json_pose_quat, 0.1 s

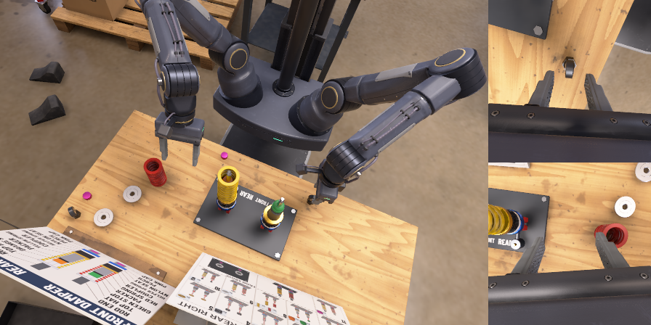R 497 -148 191, 36 9 -93, 22 -98 0, 71. L 379 240 74, 0 0 -100, -98 -18 0, 42. Base. Camera 799 99 916, -45 -11 -89, -39 92 8
{"right": {"position": [0.497, -0.148, 0.191], "rotation": [0.023, -0.976, -0.108, -0.189], "gripper": 0.071}, "left": {"position": [0.379, 0.240, 0.074], "rotation": [0.002, 0.769, -0.639, -0.001], "gripper": 0.042}, "base": [0.000, 0.000, 0.000]}

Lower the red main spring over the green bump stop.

{"right": {"position": [0.508, -0.189, 0.164], "rotation": [0.019, -0.977, -0.095, -0.188]}, "left": {"position": [0.379, 0.239, 0.074]}}
